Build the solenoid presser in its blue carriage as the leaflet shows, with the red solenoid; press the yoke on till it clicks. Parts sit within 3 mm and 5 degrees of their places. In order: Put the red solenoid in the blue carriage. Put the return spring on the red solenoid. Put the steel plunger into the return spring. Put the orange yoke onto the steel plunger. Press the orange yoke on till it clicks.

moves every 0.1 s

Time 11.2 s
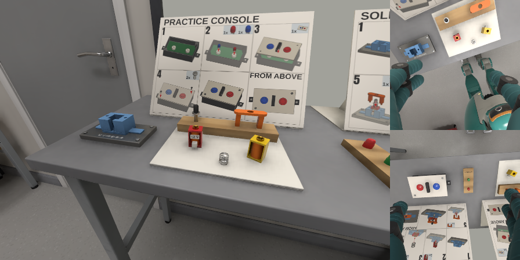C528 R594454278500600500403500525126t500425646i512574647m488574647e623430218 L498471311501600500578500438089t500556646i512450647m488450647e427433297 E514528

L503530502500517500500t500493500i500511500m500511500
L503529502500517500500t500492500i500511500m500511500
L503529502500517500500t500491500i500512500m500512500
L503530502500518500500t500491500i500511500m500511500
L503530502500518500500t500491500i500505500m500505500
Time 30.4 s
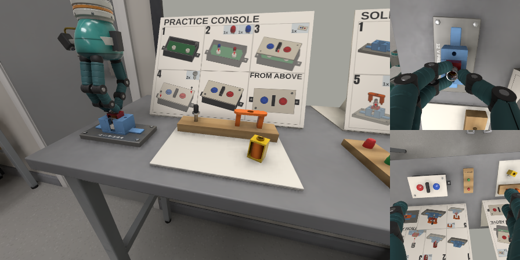C528 R594454278500600500403500525126t500425646i512574647m488574647e623430218 L458528328499600496524504597005t500511646i512489647m488489647e396458292 E514528

L500499500
L500497500
L500497500
hold
hold
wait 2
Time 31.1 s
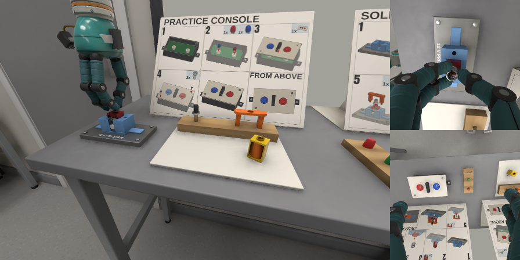C528 R594454278500600500403500525126t500425646i512574647m488574647e623430218 L458528328499600496524504597005t500511646i512489647m488489647e396458292 E514528

L500500500500500501500
L500501500
L500504500
hold
hold
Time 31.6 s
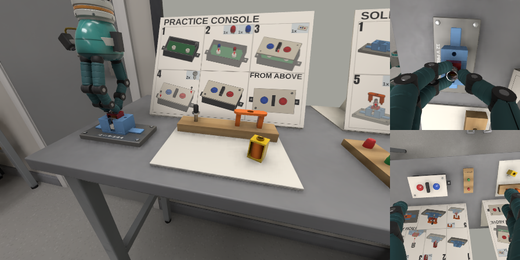C528 R594454278500600500403500525126t500425646i512574647m488574647e623430218 L458529328498600496524504597005t500511646i512489647m488489647e396458292 E514528

hold
Lt500497499i500503499m500501500
Lt500499500i500501500m500501500
Lt500502500i500498500m500498500
Lt500503500i500497500m500497500
Lt500504500i500496500m500496500
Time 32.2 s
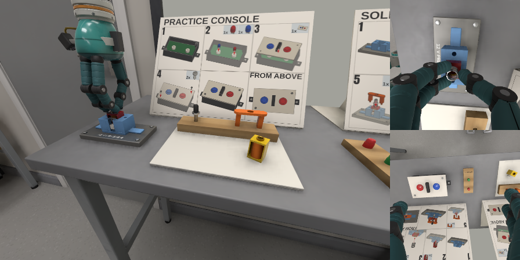C528 R594454278500600500403500525126t500425646i512574647m488574647e623430218 L458528328498600496524504597008t500513646i512487647m488488647e396458292 E514528

Lt500506500i500494500m500494500
Li500496500
Lt500503499i500498499m500497499
hold
hold
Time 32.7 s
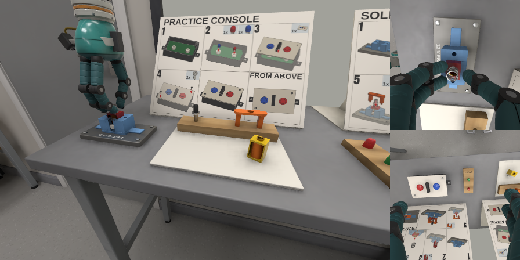C528 R594454278500600500403500525126t500425646i512574647m488574647e623430218 L458529328498600496524504597019t500519645i512482646m488482646e396458292 E514528

L500498500t500501500i500499500m500499500
L500495500
L500491500
L500488500
L506487501
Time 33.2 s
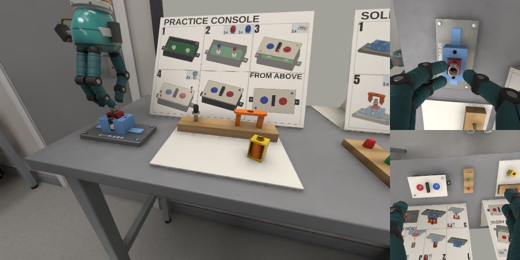C528 R594454278500600500403500525126t500425646i512574647m488574647e623430218 L458524328498600496524504597021t500520645i512482646m488482646e396457292 E514528

L516488502
L527492503501500500500e519496511
L537496504e528498515
L546498505501500499500e536501518
L550499506
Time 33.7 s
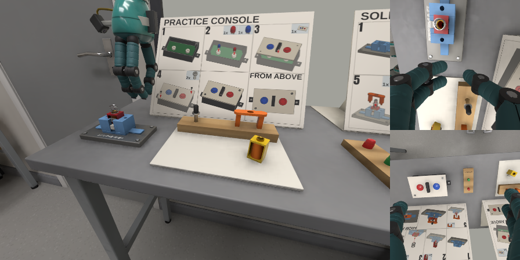C528 R594454278500600500403500525126t500425646i512574647m488574647e623430218 L477521330499600498524503597021t500520645i512482646m488482646e408456298 E514528

L549501505501500499500
L549500505
L543501504501500499500
L535503503501500499500
L525504503502500499500
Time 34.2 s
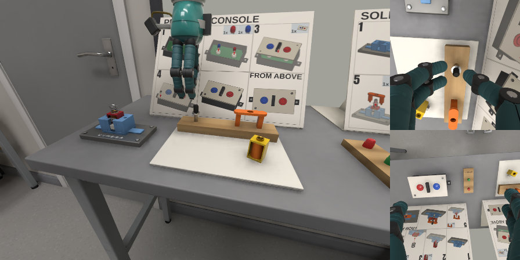C528 R594454278500600500403500525126t500425646i512574647m488574647e622430218 L500522332499600499524501597021t500520645i512482646m488482646e430458305 E514528

L514504502
L507503501
hold
L500501500
hold
hold
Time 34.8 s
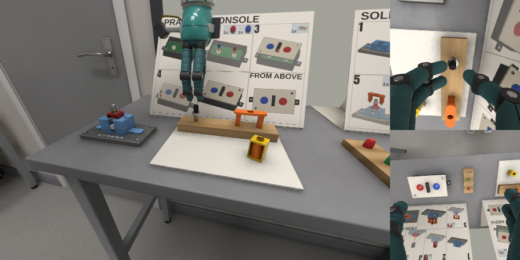C528 R594454278500600500403500525126t500425646i512574647m488574647e623430218 L503523332500600500524500597021t500520645i512482646m488482646e434459305 E514528

L499505500t500498500i500501500m500501500
L499511500t500496498i500503499m500503499
L500514499t500499500i500501500m500501500
L500513499t500496499i500503499m500503499
L500511500t500501500i500499500m500499500
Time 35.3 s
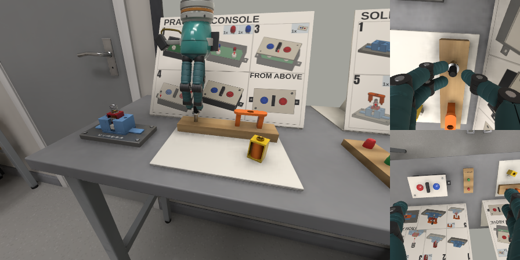C528 R594454278500600500403500525126t500425646i512574647m488574647e623430218 L503529332500600500524500597016t500516645i512484646m488484646e433462305 E514528

L500507500t500497500i500502500m500502500
L500503500t500502501i500498501m500498501
Lt500498500i500501500m500501500
Lt500502501i500500501m500500501
Lt500497500i500503500m500503500
Lt500496500i500504500m500504500
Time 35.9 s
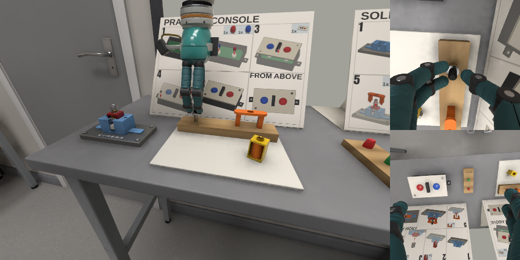C528 R594454278500600500403500525126t500425646i512574647m488574647e623430218 L503530332500600500524500597014t500516645i512485647m488485646e434463305 E514528

Li500505500m500505500
Lt500496500i500505500m500504500
Lt500496500i500505500m500504500
Li500505500m500505500
Lt500496500i500505500
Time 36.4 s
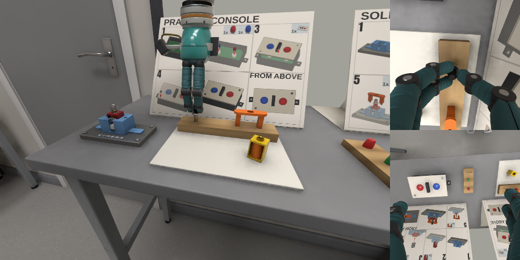C528 R594454278500600500403500525126t500425646i512574647m488574647e623430218 L503530332500600500524500597003t500510645i512491647m488490647e434463305 E514528

Lt500499500i500501500m500501500
Lt500496498i500502498m500502498
hold
L500499500t500495498i500504498m500504498
L500495500
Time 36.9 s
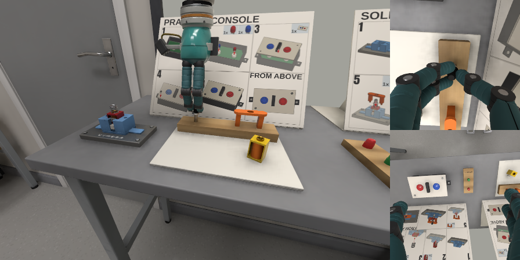C528 R594454278500600500403500525126t500425646i512574647m488574647e623430218 L503530332500600500524500597001t500509645i512492646m488490646e434463305 E514528

L500491500i500503500
L500486500m500505499
L500481500
L499478500
L495477500
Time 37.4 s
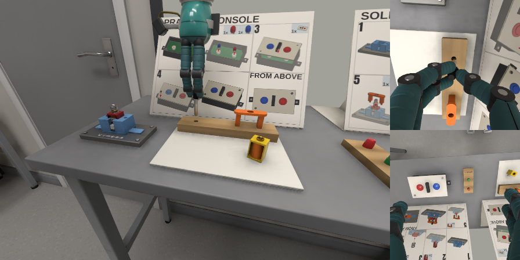C528 R594454278500600500403500525126t500425646i512574647m488574647e623430218 L503522332500600500524500597000t500509645i512493647m488491647e433459305 E514528

L486475499499500500500
L475474498
L464480497499500500500m500503499
L457489495t500497499
L454496495498500501500e460493487
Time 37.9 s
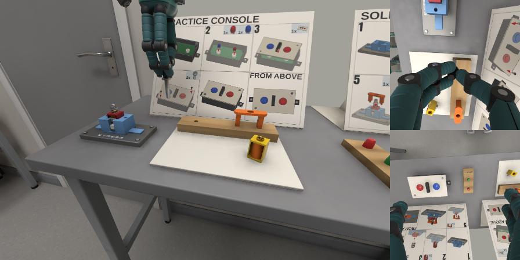C528 R594454278500600500403500525126t500425646i512574647m488574647e623430218 L487511331500600499524501597000t500509645i512493647m488491647e419453301 E514528

L453498496
L454500496
L457501495498500500500
L463502496
L471503497
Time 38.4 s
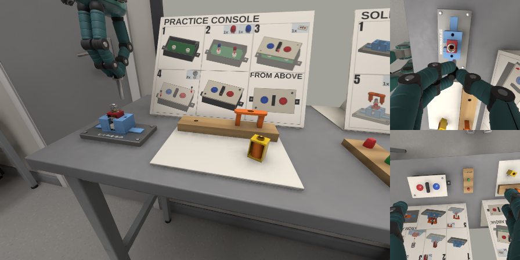C528 R594454278500600500403500525126t500425646i512574647m488574647e623430218 L462511328500600497524503597000t500509645i512493647m488491647e399451293 E514528

L482504498499500501500
L491504499
L496503500
hold
L500500500
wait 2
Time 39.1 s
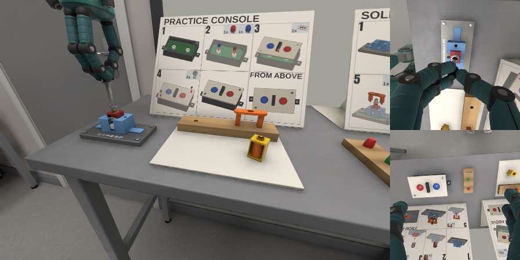C528 R594454278500600500403500525126t500425646i512574647m488574647e623430218 L458512328499600496524504597000t500509645i512493647m488491647e395452290 E514528

L500501500
L499503500500500499500
L499505500
L500505500
L500505500
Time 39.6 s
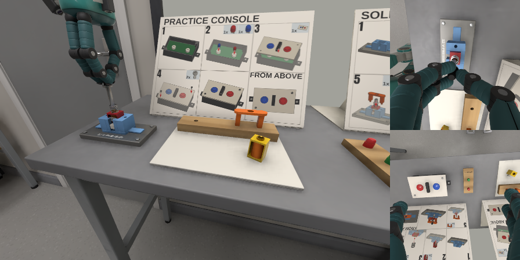C528 R594454278500600500403500525126t500425646i512574647m488574647e623430218 L458514328500600496524504597000t500509645i512493647m488491647e395452290 E514528

L500506500
L500506500
L500505500
L500505500
L500505500
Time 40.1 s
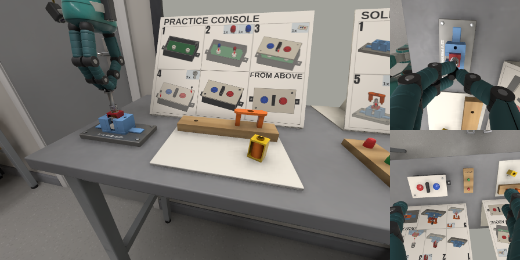C528 R594454278500600500403500525126t500425646i512574647m488574647e623430218 L458517328500600496524504597000t500509645i512493647m488491647e395454290 E514528

L500506500
L500506500
L500505500
L500505500
L500505500
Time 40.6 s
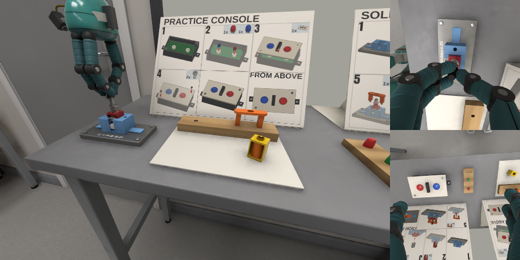C528 R594454278500600500403500525126t500425646i512574647m488574647e623430218 L458520328500600496524504597000t500509645i512493647m488491647e395455291 E514528

L500505500
L500505500
L500506500
L500506500
L500505500
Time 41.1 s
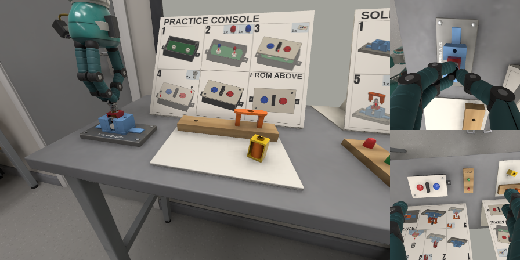C528 R594454278500600500403500525126t500425646i512574647m488574647e623430218 L458523328500600496524504597000t500509645i512493647m488491647e395456291 E514528

hold
L500501500
hold
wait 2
Lt500499499i500499499m500501499
Lt500504500i500495500m500496500
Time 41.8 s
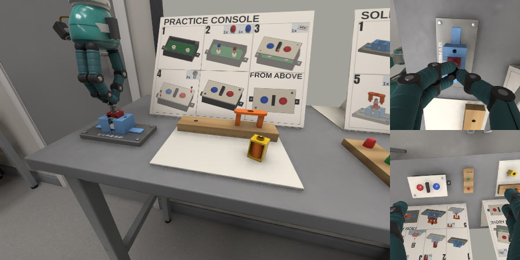C528 R594454278500600500403500525126t500425646i512574647m488574647e623430218 L458524328500600496524504597001t500509645i512492646m488490647e395456291 E514528

Lt500507500i500492500m500494500
Lt500508501i500492501m500494500
Lt500505500i500494500m500495500
Li500497500m500498500
hold
L500499500t500503500i500497500m500497500
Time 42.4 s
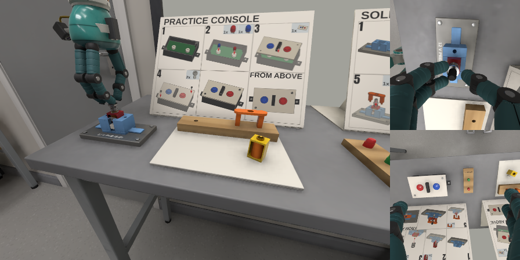C528 R594454278500600500403500525126t500425646i512574647m488574647e623430218 L458524328500600496524504597016t500517645i512484646m488484647e395456291 E514528

L500496500
L500493500
L500489500
L502487500t500504500i500496500m500496500
L509486500t500506500i500494500m500494500
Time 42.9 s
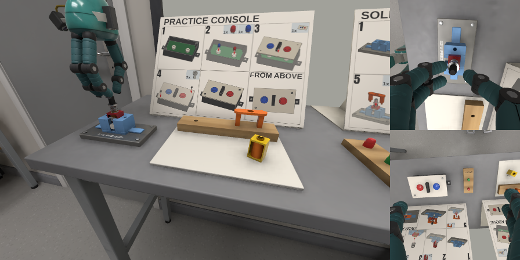C528 R594454278500600500403500525126t500425646i512574647m488574647e623430218 L458519328500600496524504597022t500520645i512481646m488481647e395455291 E514528

L519487500e513493507
L532490499e523494513
L542494498
L547498497501500500500
L550499498
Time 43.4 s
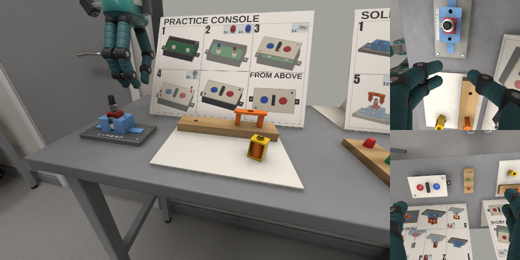C528 R595454278500600500403500525126t500425646i512574647m488574647e623430218 L476515327500600496524504597033t500526645i512476647m488475647e408453298 E514528

L551500497
L550500497501500500500
L550500498
L550500498
L550501497501499499500
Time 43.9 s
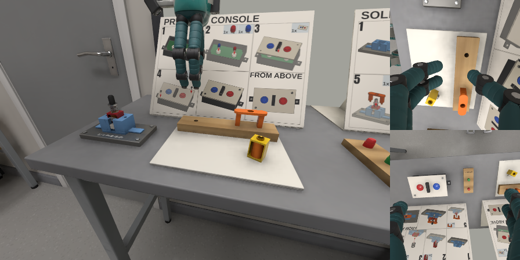C528 R594454278500600500403500525126t500425646i512574647m488574647e623430218 L501515326499600497524503597033t500526645i512476647m488475647e433455305 E514528

L550501497502499499500
L548504498
L546509498
L535514498501500500500
L523517498
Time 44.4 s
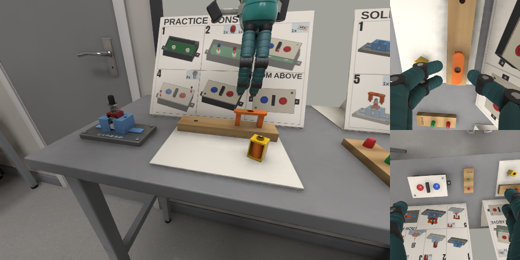C528 R595454278500600500403500525126t500425646i512574647m488574647e623430218 L529518324499600499523501597033t500526645i512476647m488475647e457458304 E514528

L511516499
L504511500501500499500
L500505501
hold
hold
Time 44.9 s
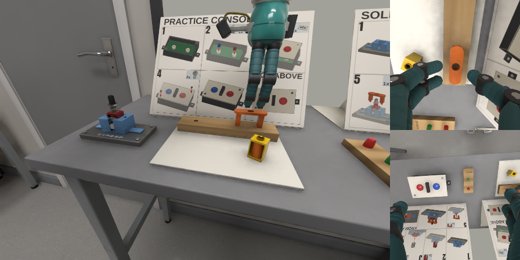C528 R594454278500600500403500525126t500425646i512574647m488574647e623430218 L532523324500600500523500597033t500526645i512476647m488475647e460461303 E514528

hold
L500506500t500498500i500501500m500502500
L500511500t500494499i500504499m500505499
L500514500500501500500t500498500i500501500m500502500
L500513500t500494499i500505499m500505499
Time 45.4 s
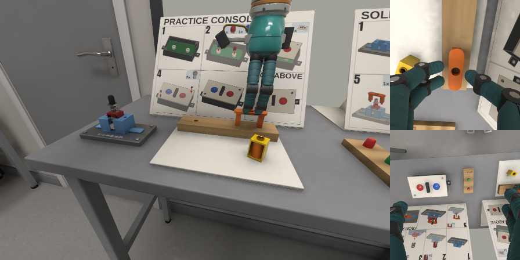C528 R594454278500600500403500525126t500425646i512574647m488574647e623430218 L532528324500600500524500597027t500522645i512478646m488478646e460463303 E514528

L500510500t500501500i500500501m500500501
L500506500
L500503500
Lm500499500
hold
Lt500496501i500506500m500506500
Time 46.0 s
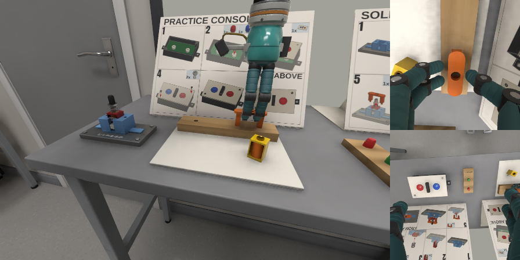C528 R594454278500600500403500525126t500425646i512574647m488574647e623430218 L532531324500600500524500597028t500523645i512478647m488478647e460465303 E514528

Lm500506500
Lt500496500i500506499
Lt500494500i500506500m500506500
Lt500494500i500506500m500506500
Lt500499499i500501499m500502499
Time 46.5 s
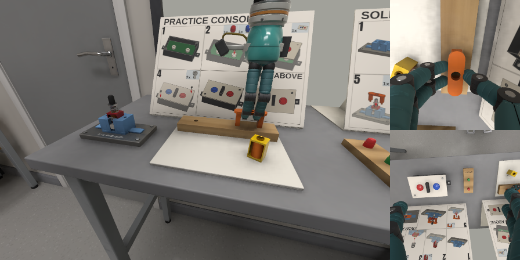C528 R594454278500600500403500525126t500425646i512574647m488574647e623430218 L532531324500600500524500597017t500518646i512484647m488484648e460465303 E514528

Lt500495498i500503498m500505498
Lt500491496i500506497m500507497
Lt500488495i500508497m500509496
hold
L500497500t500489496i500509497m500509497
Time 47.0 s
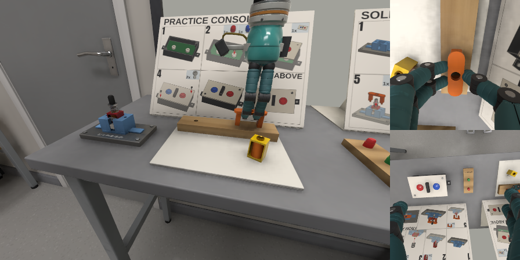C528 R594454278500600500403500525126t500425646i512574647m488574647e623430218 L532531324500600500524500597016t500518645i512484646m488485647e460465303 E514528

L500490500
L500482500
L500478500
L498471501
L496462501
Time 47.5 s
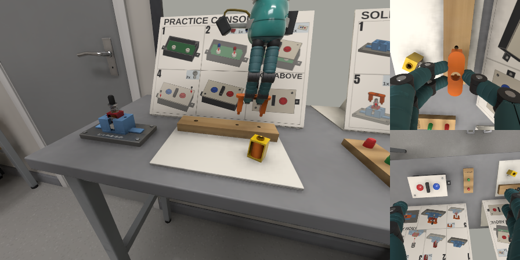C528 R594454278500600500403500525126t500425646i512574647m488574647e623430218 L532520324500600500524500597016t500517645i512484646m488485647e460459303 E514528

L486459501e487474499
L471465500
L459476501
L451488502
L448496502
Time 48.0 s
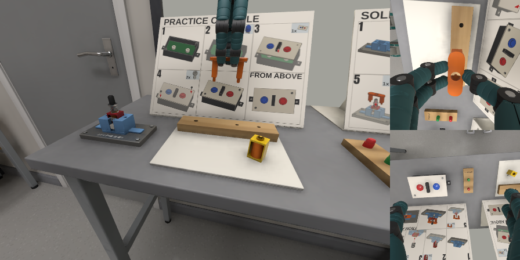C528 R594454278500600500403500525126t500425646i512574647m488574647e623430218 L514505325500600500524500597016t500517645i512485646m488485647e442449304 E514528

L449499501
L447500501499500501500
L447500502
L448501502
L448500501499500500500
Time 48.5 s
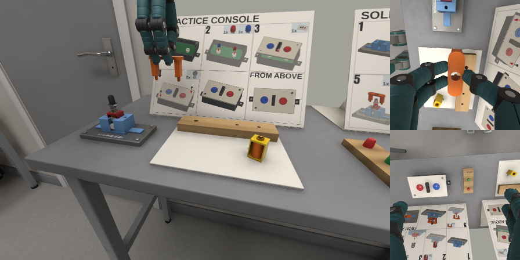C528 R594454278500600500403500525126t500425646i512574647m488574647e623430218 L486504326500600500524500597016t500517645i512485646m488485647e416449300 E514528

L447500501
L448500502
L454508501
L466521500e474503484
L479529501
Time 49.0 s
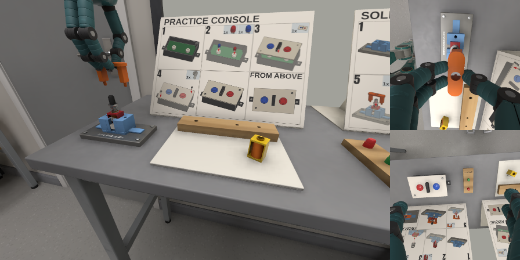C528 R594454278500600500403500525126t500425646i512574647m488574647e623430218 L460509327500600499524501597016t500517645i512485646m488485647e395450290 E514528

L492530501
L499526500
L501517500
L500509500
hold
